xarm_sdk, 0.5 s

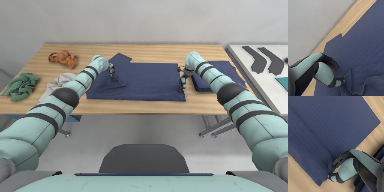R 533 -259 843, -72 -1 -70, 70 0 -72, 26, tips 12 20 104, 18 58 105, 4 59 105. L 680 236 837, -2 0 -100, -100 0 2, 30, tips 13 -18 104, 18 -61 105, 4 -61 105. Base. Head 0 53. Camera 105 0 1414, 55 0 -84, 0 -100 0
right.set_servo_cartesian([532.8, -259.3, 842.8, -134.1, 0.3, 90.2])
right.set_gripper_position(270)
right.move_thumb(12.4, 20.1, 104.4)
right.move_index(17.6, 58.1, 105.4)
right.move_middle(3.7, 58.5, 105.1)
left.set_servo_cartesian([680.4, 235.9, 836.5, 178.9, 0.0, -90.1])
left.set_gripper_position(316)
left.move_thumb(12.5, -18.2, 104.2)
left.move_index(17.9, -61.0, 105.0)
left.move_middle(3.6, -60.6, 105.3)
base.move(0.0, 0.0, 0.0)
head.move(0.0, 52.7)

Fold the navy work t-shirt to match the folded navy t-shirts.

right.set_servo_cartesian([558.5, -260.0, 857.2, -149.2, 0.1, 90.3])
right.move_thumb(12.4, 19.8, 104.6)
right.move_index(17.5, 58.0, 105.4)
right.move_middle(3.6, 58.9, 105.2)
left.set_servo_cartesian([691.5, 237.0, 859.4, 185.8, 0.1, -89.9])
left.set_gripper_position(318)
left.move_thumb(12.4, -17.4, 104.2)
left.move_index(17.9, -61.1, 104.8)
left.move_middle(3.5, -60.6, 105.0)
base.move(0.1, -0.2, 0.0)
